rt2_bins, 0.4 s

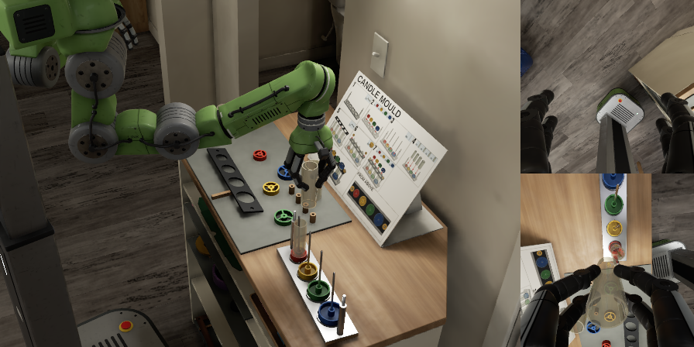R 465 -410 241, 0 -4 -100, -96 27 -1, 15, tips 19 -15 146, 18 16 146, -18 16 146, -18 -17 146. L 363 479 249, 0 0 -100, 61 -79 0, 126, tips 18 74 147, 18 -74 147, -18 -74 147, -18 74 147. Base. Camera -302 -1359 1200, 44 66 -61, 83 -55 0

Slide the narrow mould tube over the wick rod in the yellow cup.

0 97 79 115 129 130 130 255 128 128 128 128 128 128 128 128 128 128 128 128 128 128 128 128 128 128 0 128 128 128 128 128 128 128 128 128 128 128 128 128 128 128
